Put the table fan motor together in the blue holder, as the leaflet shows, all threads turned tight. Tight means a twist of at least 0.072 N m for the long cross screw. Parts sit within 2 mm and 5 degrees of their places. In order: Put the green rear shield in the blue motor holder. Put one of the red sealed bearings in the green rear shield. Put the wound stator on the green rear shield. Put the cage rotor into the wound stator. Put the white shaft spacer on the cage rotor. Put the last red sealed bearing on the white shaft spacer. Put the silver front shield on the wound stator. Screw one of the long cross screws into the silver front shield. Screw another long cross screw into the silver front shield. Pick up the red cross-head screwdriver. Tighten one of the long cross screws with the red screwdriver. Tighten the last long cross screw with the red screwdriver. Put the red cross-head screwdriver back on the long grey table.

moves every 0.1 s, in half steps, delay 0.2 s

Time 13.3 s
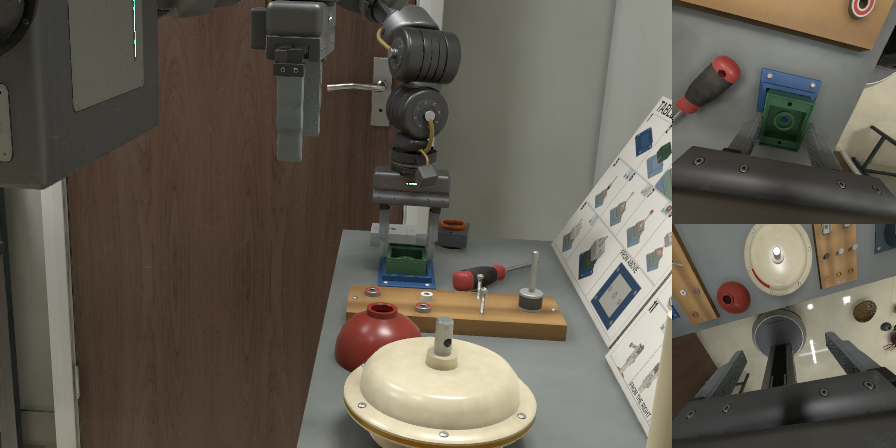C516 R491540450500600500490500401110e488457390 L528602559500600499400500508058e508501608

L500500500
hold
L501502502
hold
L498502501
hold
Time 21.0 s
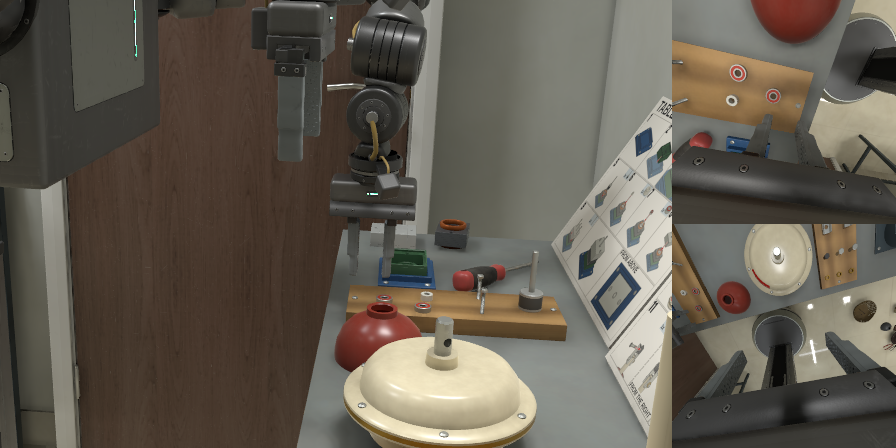C516 R491540450500600500490500401110e488457390 L513598526500600500400500508033e520499578

hold
L503490491
L507484483
L513488474
L515496473
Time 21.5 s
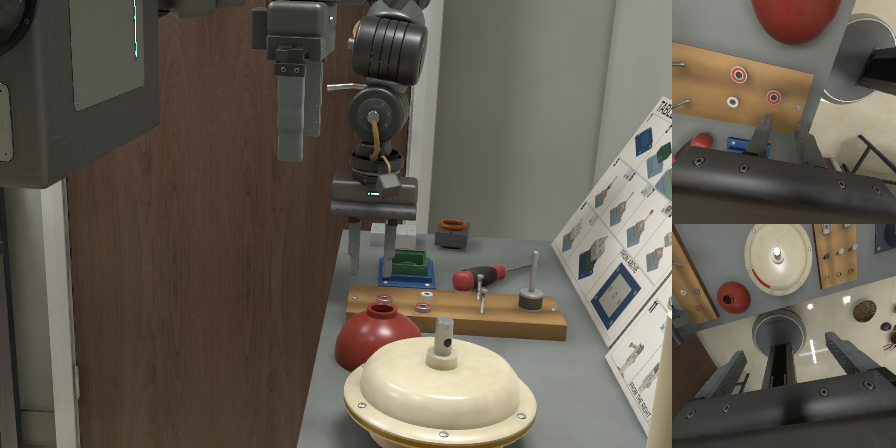C516 R491540451500600500490500401110e488457390 L514596524500600500400500508033e521498577

L514504478
L508508487
L504508492
L502506496
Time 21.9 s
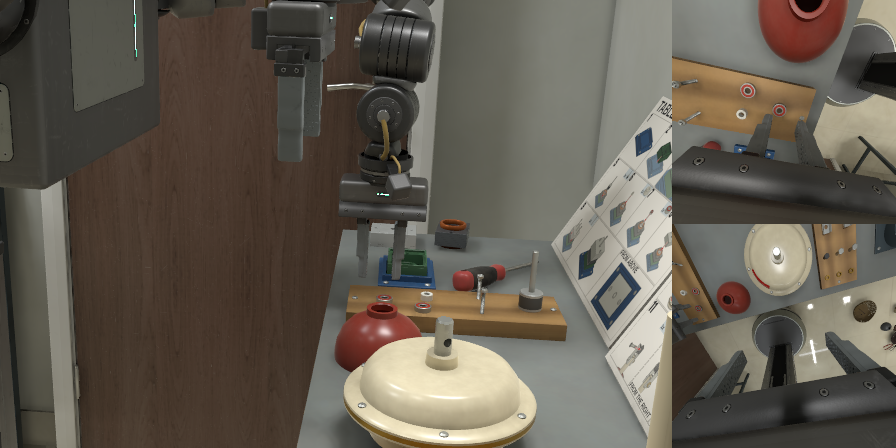C516 R491540450500600500490500401110e488457390 L516597520500600500400500508033e521499573

L501504497
L500504500
hold
hold
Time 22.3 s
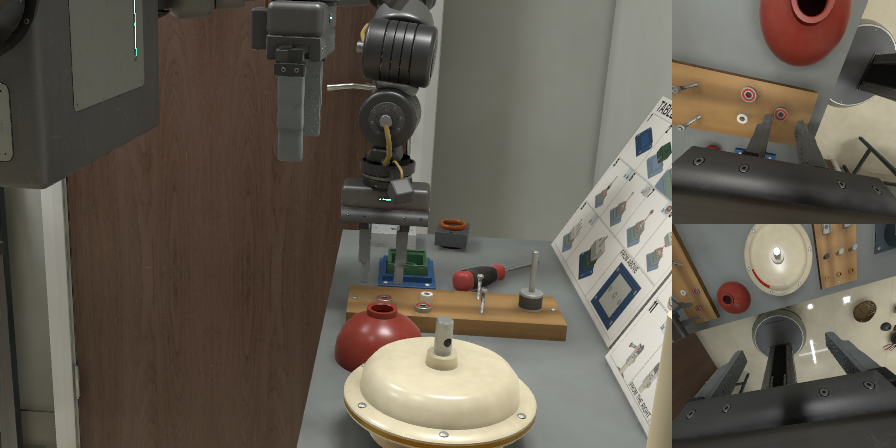C516 R491540450500600500490500401110e488457390 L516598519500600500400500508033e522500572

hold
L502508499
L506516498
L506520498
L506518498
